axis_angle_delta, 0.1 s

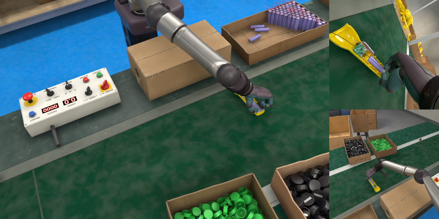R 779 160 18, 34 1 -94, -2 100 1, 3, tips 17 34 106, 18 60 107, 6 43 74, -10 40 66, -21 39 60. Camera 1391 -418 971, -63 21 -75, 42 90 -10

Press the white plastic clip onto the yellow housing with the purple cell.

position: 0.0 0.0 -0.4; rotation: -0.85 0.28 0.44 0.6; gripper: 2.8; thumb: -0.2 -1.9 0.2; index: -0.3 2.3 0.3; middle: 0.0 0.0 0.1; ring: 0.0 0.0 0.0; little: 0.0 0.0 0.0
